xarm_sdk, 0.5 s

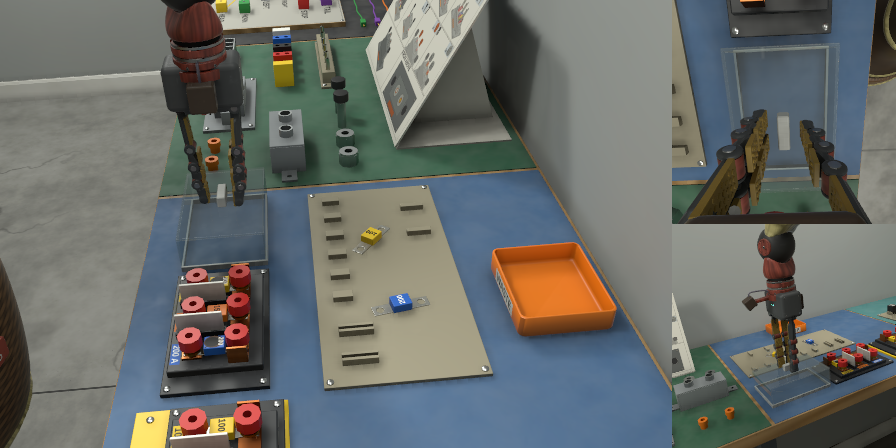R 401 274 76, 0 -1 -100, -97 -23 0, 32. Camera 696 -511 583, -15 81 -57, 99 15 -4
arm.set_servo_cartesian([401.2, 274.3, 76.0, -179.9, -0.3, -76.8])
arm.set_gripper_position(208)

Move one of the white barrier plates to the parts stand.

arm.set_servo_cartesian([404.4, 250.5, 113.1, -180.1, -0.3, -64.8])
arm.set_gripper_position(92)
